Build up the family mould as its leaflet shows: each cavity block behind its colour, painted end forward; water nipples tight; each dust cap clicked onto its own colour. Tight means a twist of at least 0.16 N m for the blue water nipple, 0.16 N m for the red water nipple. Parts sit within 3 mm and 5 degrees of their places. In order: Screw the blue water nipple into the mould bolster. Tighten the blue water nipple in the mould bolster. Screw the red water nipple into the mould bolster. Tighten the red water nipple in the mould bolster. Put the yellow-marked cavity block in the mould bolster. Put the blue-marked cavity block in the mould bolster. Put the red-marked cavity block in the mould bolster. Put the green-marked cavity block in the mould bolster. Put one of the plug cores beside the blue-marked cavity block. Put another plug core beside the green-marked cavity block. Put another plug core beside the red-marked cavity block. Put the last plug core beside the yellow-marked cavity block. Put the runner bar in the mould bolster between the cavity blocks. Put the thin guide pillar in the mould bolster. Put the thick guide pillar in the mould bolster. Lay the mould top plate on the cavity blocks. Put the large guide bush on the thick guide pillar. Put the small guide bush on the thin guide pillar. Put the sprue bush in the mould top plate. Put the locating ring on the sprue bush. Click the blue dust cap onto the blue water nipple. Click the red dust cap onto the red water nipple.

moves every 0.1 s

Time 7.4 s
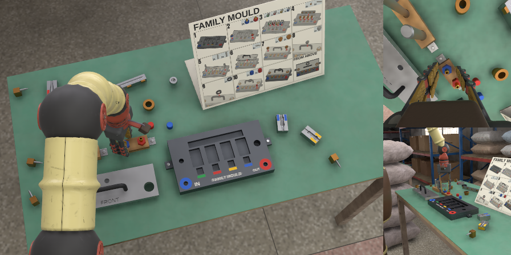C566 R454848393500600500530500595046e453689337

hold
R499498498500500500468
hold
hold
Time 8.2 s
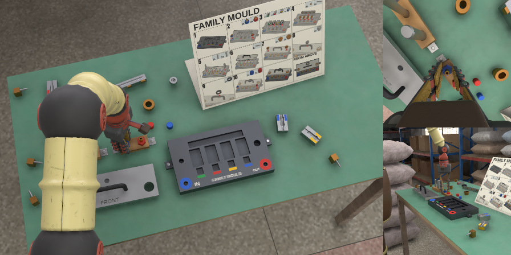C566 R453848392500600500530500595024e453689337

hold
hold
hold
hold
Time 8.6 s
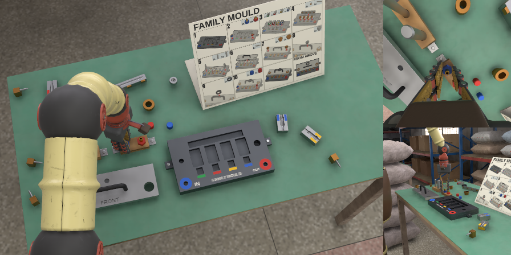C566 R453848392500600500530500595023e453689337

hold
R501486498
R504475496
R519470486
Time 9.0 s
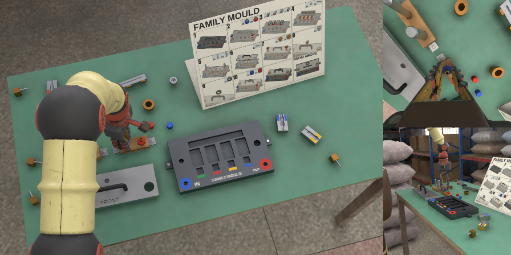C566 R454843392500600500530500595023e453686335

R535474474
R547483467
R552492464499499500500
R553498463
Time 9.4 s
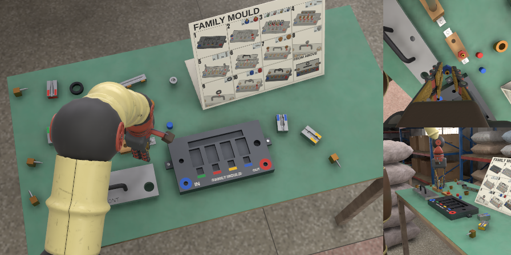C566 R473836379499600501529500596023e464677325

R552499463
R550500464500499498500
R547501467
R534506474
